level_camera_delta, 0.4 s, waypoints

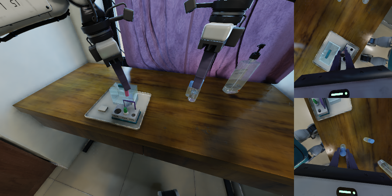R 177 187 287, 0 100 1, 63 0 78, 24. L -81 217 315, 22 97 11, 42 1 -91, 15. Base. Head -6 42. Camera 379, 0 67 74, 100 0 0

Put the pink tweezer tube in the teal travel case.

R500500500500500500476 L523545456500545500496 B500500500
